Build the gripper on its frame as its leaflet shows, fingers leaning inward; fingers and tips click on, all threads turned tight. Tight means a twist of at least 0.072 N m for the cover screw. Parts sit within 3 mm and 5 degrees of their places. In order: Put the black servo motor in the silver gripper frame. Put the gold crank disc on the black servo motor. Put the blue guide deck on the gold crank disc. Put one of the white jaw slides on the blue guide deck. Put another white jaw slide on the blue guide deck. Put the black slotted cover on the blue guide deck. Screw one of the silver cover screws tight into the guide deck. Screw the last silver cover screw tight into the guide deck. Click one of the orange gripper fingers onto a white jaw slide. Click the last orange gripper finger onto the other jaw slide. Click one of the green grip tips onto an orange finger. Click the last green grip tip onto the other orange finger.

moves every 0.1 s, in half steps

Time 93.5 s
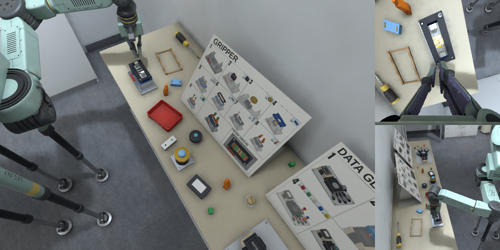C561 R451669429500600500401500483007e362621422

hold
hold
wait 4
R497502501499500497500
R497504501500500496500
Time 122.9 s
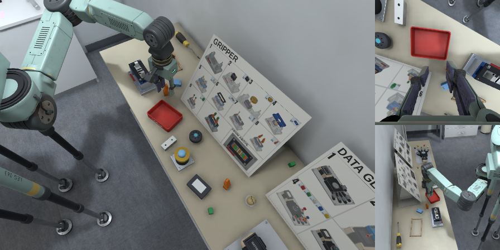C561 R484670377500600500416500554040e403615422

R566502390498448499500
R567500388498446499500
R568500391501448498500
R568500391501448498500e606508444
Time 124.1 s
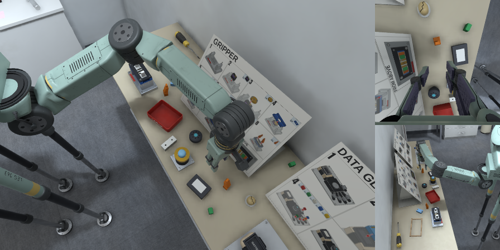C561 R528671306499600500417499444040e464610373

R553510415501460498500
R535520445501472498500
R518526475499486497500
R508520496
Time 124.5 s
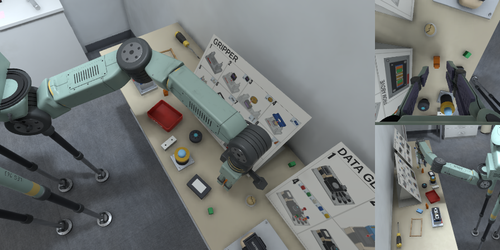C561 R535675295499600500428499430040e470614358

R504510501
R502504501
hold
hold
hold
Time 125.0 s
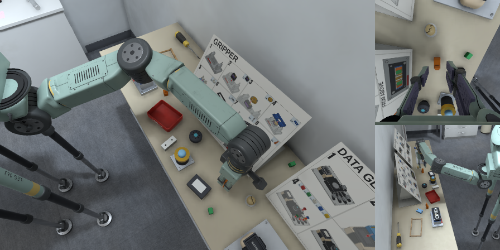C561 R535676295500600500428500430040e470614358

R499512502500498500494
R499528502500496500500
R499546502
R500554500
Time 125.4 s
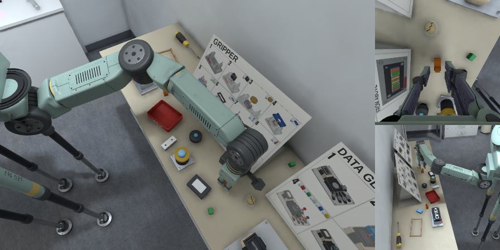C561 R535681296500600500429500429034e471617359

R500546500
R500530500
R500516500
R500506500
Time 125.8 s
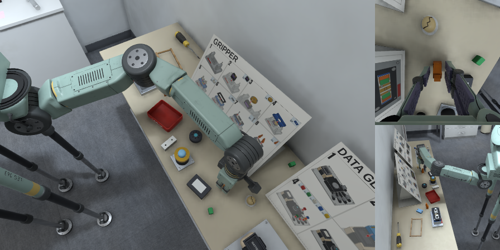C561 R535688296500600500429500429034e471620360

hold
hold
R500498500500500500474
R500500500
hold
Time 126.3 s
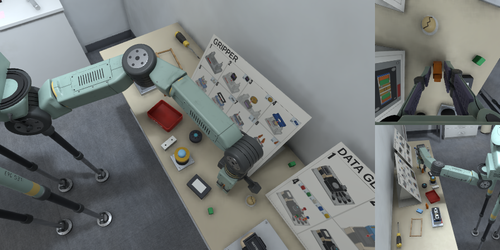C561 R535689296500600500429500429026e471620360

hold
hold
hold
hold
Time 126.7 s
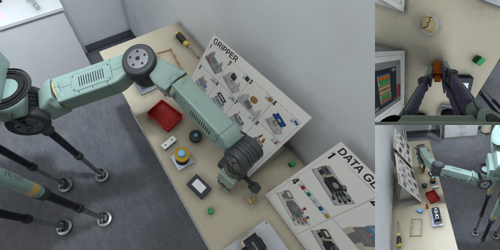C561 R535689296500600500429500429017e471620360

hold
R500492500
R500476500
R494454511
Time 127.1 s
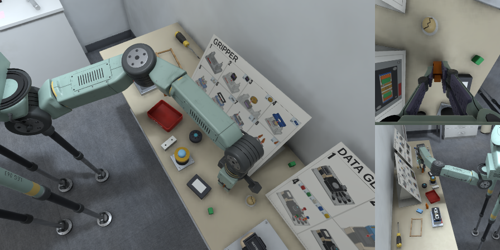C561 R535686296500600500429500429017e471619360

R481432529500502500500
R463428554500504500500
R445448578500506500500
R435468595501506503500e447484602
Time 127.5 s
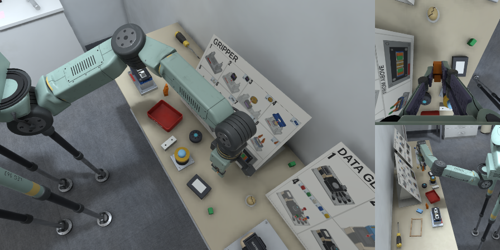C561 R527673306501600500427501431017e464610372

R433480601501506503500e444504605
R432486603499506502500
R429488604499506502500
R429488604501508503500
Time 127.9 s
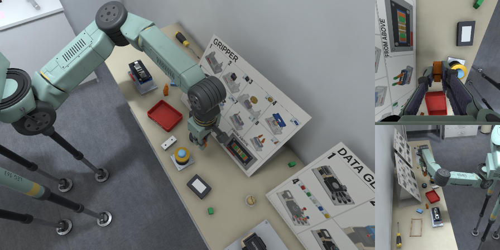C561 R512669328501600499424501435017e449610394

R429488604501508503500
R429488604501506503500
R429488606501506503500
R429488606501506503500
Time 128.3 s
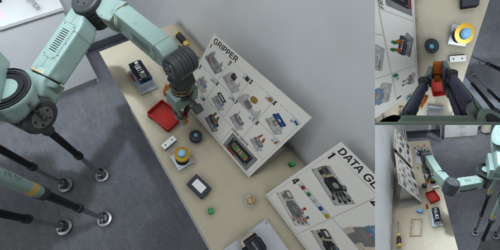C561 R497667350501600500421501439017e429609410

R430490602499506502500
R430490602499508502500
R429488604501508503500
R430488602501506503500
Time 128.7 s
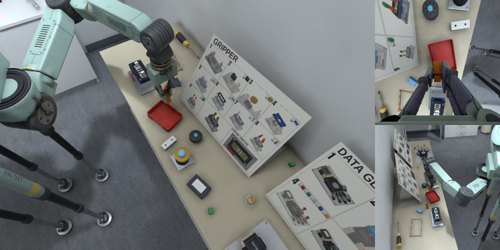C561 R481664372501600500418501443017e405611420

R430488602501506503500e389506518
R432488603499506502500e394504510
R433488601499506502500
R435492595502506501500
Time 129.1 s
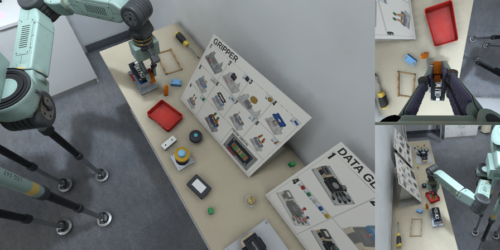C561 R466661394500600499415500447017e381614423

R443498585502506501500
R457506565
R476518536
R490522515502502501500
